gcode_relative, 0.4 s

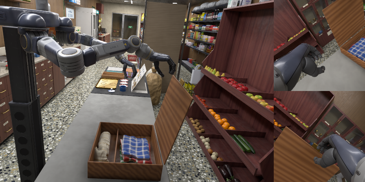R 726 -171 519, 44 8 -90, 88 15 44, 28, tips 15 25 124, 21 68 125, 4 69 125, -13 69 122, -28 71 109. L 536 246 372, 11 -24 -96, -96 24 -17, 30, tips 15 -25 124, 21 -69 125, 4 -69 125, -12 -70 122, -27 -72 109. Base. Camera 537 -1126 745, 4 94 -33, 100 -2 8

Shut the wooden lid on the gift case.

T1 G91 G1 X53.6 Y5.4 Z2.0 A0.2 B-0.4 C-6.1 S28.2
